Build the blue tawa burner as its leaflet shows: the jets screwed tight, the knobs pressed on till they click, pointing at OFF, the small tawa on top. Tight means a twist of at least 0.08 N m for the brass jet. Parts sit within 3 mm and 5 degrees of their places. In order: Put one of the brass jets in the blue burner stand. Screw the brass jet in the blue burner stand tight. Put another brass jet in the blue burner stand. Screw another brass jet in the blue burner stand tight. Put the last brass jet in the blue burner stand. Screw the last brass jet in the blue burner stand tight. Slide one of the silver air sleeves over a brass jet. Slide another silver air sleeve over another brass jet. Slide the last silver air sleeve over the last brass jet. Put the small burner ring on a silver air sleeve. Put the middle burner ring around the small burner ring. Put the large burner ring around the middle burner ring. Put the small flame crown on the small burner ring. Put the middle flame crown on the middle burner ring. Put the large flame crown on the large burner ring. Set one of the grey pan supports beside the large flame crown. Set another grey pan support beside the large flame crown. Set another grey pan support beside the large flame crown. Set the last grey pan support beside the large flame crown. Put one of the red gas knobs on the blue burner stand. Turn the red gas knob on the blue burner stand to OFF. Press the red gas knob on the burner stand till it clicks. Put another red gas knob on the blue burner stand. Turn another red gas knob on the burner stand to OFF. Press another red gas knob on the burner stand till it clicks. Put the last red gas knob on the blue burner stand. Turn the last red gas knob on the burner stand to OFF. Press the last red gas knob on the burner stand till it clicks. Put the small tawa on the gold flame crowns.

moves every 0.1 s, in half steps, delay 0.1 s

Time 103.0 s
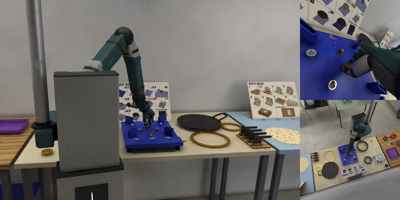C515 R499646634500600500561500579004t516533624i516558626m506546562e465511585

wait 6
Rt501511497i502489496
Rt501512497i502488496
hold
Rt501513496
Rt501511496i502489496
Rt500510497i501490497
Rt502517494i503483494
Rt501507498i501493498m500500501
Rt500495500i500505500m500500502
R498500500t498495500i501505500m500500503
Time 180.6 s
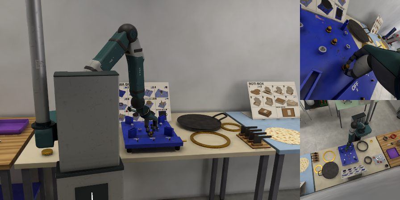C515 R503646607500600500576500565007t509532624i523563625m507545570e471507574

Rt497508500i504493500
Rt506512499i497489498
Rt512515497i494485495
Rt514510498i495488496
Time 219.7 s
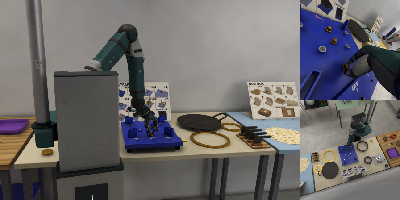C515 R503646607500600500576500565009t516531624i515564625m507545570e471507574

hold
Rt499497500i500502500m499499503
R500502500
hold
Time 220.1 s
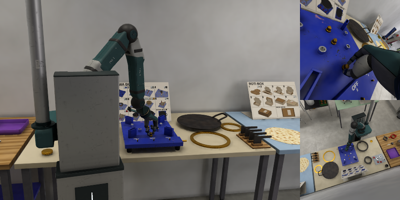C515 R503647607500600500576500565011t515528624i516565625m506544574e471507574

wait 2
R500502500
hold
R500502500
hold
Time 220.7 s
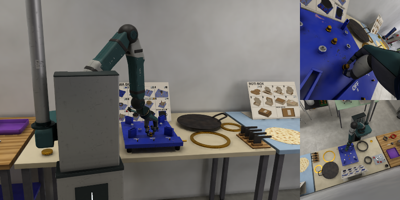C515 R503647607500600500576500565012t515527624i516566625m506544574e471508574

hold
R500502500
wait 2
R500500500
R500502500
hold
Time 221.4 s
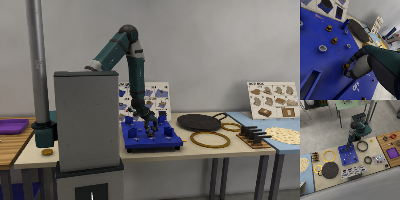C515 R503648607500600500576500565012t515527624i516566625m506544574e472508575

hold
hold
R500498500
R500496500
hold
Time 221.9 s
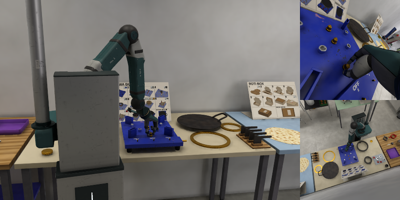C515 R503648607500600500576500565012t515527624i516566625m506544574e472508575

R498496500
R500496500
R500496500
hold
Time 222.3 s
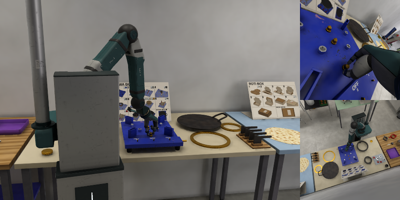C515 R503647607500600500576500565012t515527624i516566625m506544574e471508574

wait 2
Rt500505500i500498500
hold
Ri500498500
Rt500504500i500497500
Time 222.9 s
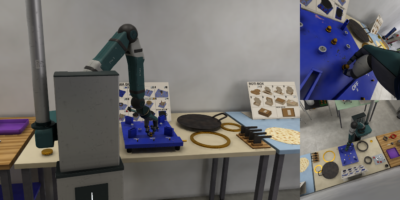C515 R503647607500600500576500565008t515531624i516564625m506544574e471507574

hold
Rt500504500i500497500
Rt500499500i500497500
Ri500499501
Rt500506498i500496499
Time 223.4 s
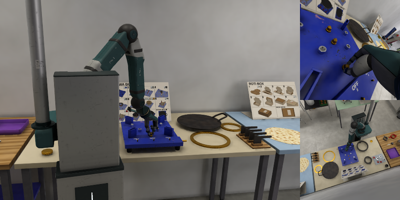C515 R503647607500600500576500565005t515533624i516562626m506544574e471507574

Rt501512497i501491497m500500497
Rt502516495i502487495
Rm500500497
Rt502516495i502487495m500500497
Rm500500497
Rm500500497
Rm500500497
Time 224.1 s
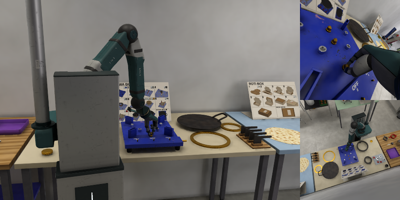C515 R503647607500600500576500565001t515535624i516560625m506544568e471507574

hold
Rm500500497
hold
Rm500500497
hold
Rt502519493i503483494m500501499
R500500500t504530486i505473487
R500502502t505535482i506468483
Rt505536481i506467482
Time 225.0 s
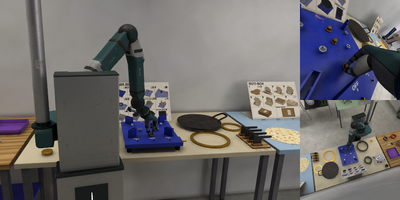C515 R503647607500600500576500565001t514537624i517559625m506545563e471508574

Rt506535482m500500499
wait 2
Rt501508497i501492497m500500502
Rt500496500i501504500m500500503
Rt498496500i502504500m500500503
Rt494499500i505502500m500500503
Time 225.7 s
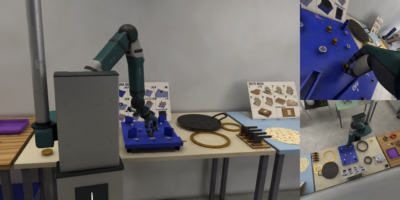C515 R503647607500600500576500565005t514533624i517562624m506545565e471508574

Rt491503500i508498500
Rt490506500i509495500m500500502
Rt494507500i506494500
Rt502509499i500492499m500500501
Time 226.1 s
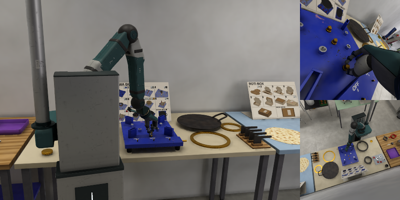C515 R503647607500600500576500565001t503536624i526559625m506545568e471508574

Rt510512498i495488496m500500501
Rt513514497i493486495m500500501
Rt514508499i495491497m500500501
R500500500t514509498
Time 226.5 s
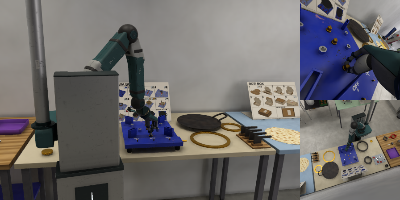C515 R503647607500600500576500566000t505540624i523556625m506545569e471508575

Rm500500501
Rt515511496i497489495
Rt515512495
Rt515513495i497488494
Rt515514495i497488494
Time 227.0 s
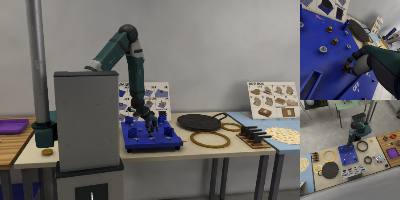C515 R503647607500600500575500566000t505539623i522556625m506545570e471508575

Rt515515495i497487494
hold
Rt509498501i498503500
Rt508495500i499506500
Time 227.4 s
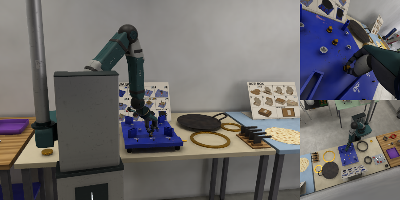C515 R503647608500600500575500566000t505537623i518558625m506545570e471508575

Rt508495501i500506500
Rt501498500i503503500
Rt494502500i507499500
Rt491505500i509495500
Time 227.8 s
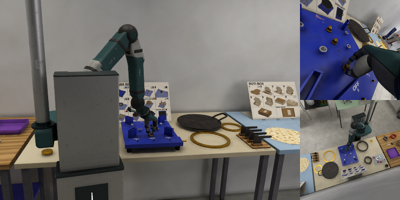C515 R503647607500600500576500566006t509533624i521563625m506545570e471508575

Rt492506500i508494500
Rt499508499i503493499
Rt507511499i496490498
Rt513514497i493486495
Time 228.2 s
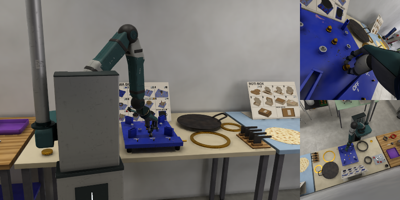C515 R503647607500600500576500565000t503540624i527556624m506545570e471508574

Rt515509499i495490497
hold
Ri497490496
Rt513510497i496490495
Rt513511497i496489495
Rt513512496i496489495
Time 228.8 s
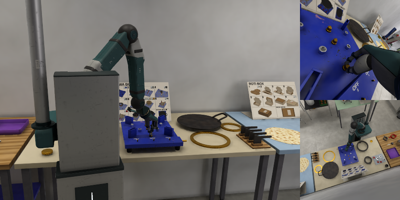C515 R503647607500600500576500566000t506539624i523556625m506545570e471508575

Rt514513496
Rt514514495
hold
Rt511516495i499486494
Rt508509497i499493496
Rt505499500i500502499
Rt504494501i501506500
Rt505494501
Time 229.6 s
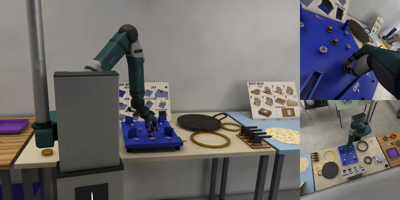C515 R503647607500600500575500566000t504538623i520558624m506545570e471508575

Rt505496500i499504500
Rt505498500i497502500
Rt504499500i496501500
Rt499500500i500499500
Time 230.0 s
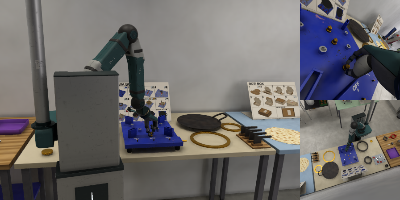C515 R503647607500600500576500565007t512532624i519563624m506545570e471508574

Rt502499501i498499501m500499503
Rt503498501i497500501m500499504
R500498500i497500501m500499504
R498468500m500500502
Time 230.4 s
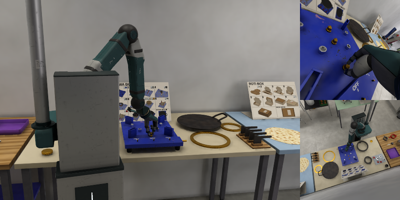C515 R503647607500600500576500565007t513531624i517563625m506544572e471508574

R496424502500498500500m500500501
R475408509500492500500
R446424520500486500500
R424454538500478502500
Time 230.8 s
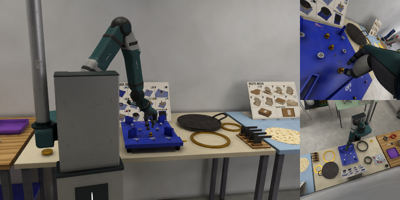C515 R501634608500600500574500567008t515530625i515563626m506544574e461498567

R414482553498472502500
R407496560500468502500
R403500564500468500500
R399502562500468500500
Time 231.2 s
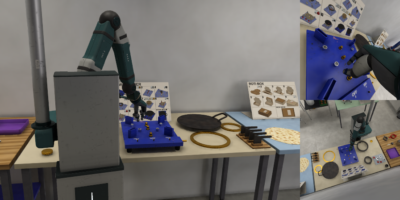C515 R484628617500600499560500580008t515530625i515563626m506544574e450493566

R395502557500468502500
R390502549502468502500
R387502542502468502500
R386502536500468502500
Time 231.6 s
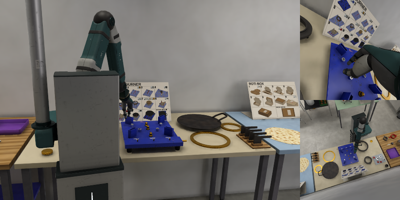C515 R461628629501600499537500593008t515530625i515563626m506544574e440493572

R384502530500468502500
R381502522502468502500
R380502515502468502500
R381500520500468502500
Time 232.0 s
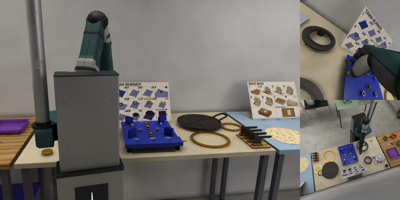C515 R438628635501600499514500599008t515530625i515563626m506544574e431494574

R384502528500470502500
R386502534500470502500
R385502538500472502500
R385500540502474502500
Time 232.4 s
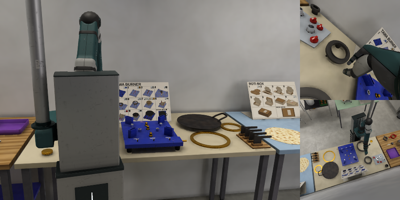C515 R415628641501600499492501600008t515530625i515563626m506544574e423495578

R387502538502474502500
R387502538500476502500
R387502538500478502500
R388502536500478502500
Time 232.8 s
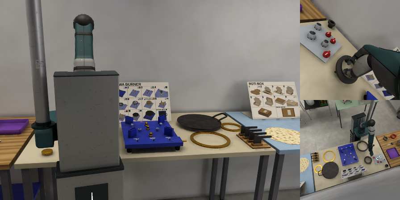C515 R393628650501600499474501597008t515530625i515563626m506544574e414499582

R390502536500480502500
R389502538500482502500
R389502538502482502500
R390502536502484502500
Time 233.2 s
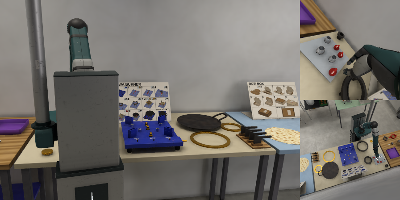C515 R373628657501600499462501592008t515530625i515563626m506544574e407503585

R391502537500484502500
R393502537500486500500
R393502537502486500500
R400516536502488502500
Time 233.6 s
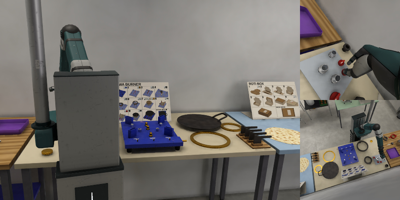C515 R351628665501600499451501587008t515530625i515563626m506544574e397511590

R412534531502490502500
R442546520
R475552507
R494538499
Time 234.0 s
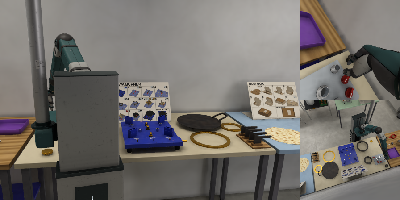C515 R333634672501600499445501584008t515530625i515563626m506544574e388522595

hold
R500502500
hold
hold
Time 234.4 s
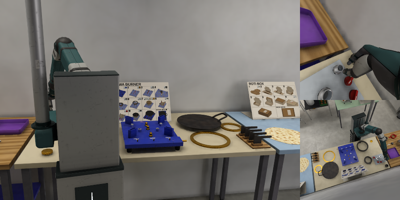C515 R333639672500600500445500584008t515530625i515563626m506544574e387525597

Rt500498501i500503501m500500502
Rt500487502i500516502m499502515
Rt500472502i502527502m498520539
Rt500464498i504531499m499542546
Rt500470496i508525497m500552533
